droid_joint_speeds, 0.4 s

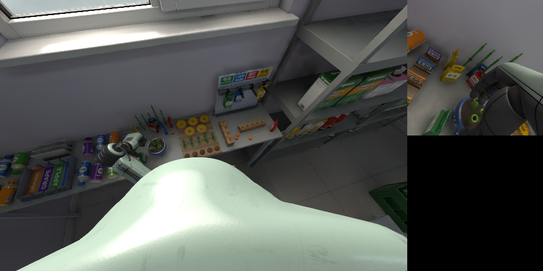R joints -50 9 116 -34 -100 37, 467 301 973, 3 -9 -100, 100 -4 3, 58, tips 19 18 149, 31 95 150, 8 95 150, -14 49 80. Torso joints 716. Base. Camera 96 -9 1679, 50 -7 -87, -14 -99 0

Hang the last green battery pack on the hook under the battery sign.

[-0.10, 0.03, -0.24, 0.03, 0.10, 0.05, 0.50, 0.000, 0.000, 0.000, 0.000, 0.000, 0.000, 0.000, 0.000, 0.000, 0.000, 0.000, 0.000, 0.000, 0.000, 0.000, 0.000]
